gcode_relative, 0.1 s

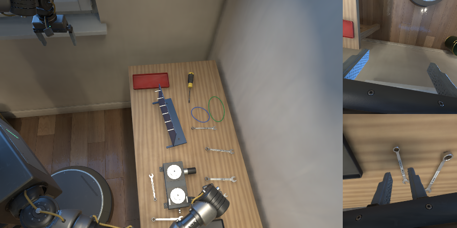R 581 -619 51, 28 -14 -95, 45 89 0, 30. L 486 258 407, 0 0 -100, -76 64 0, 110. Base. Camera 277 -544 1182, 36 29 -89, 71 -70 7

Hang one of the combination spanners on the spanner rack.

T1 G91 G1 X0.7 Y0.0 Z-1.3
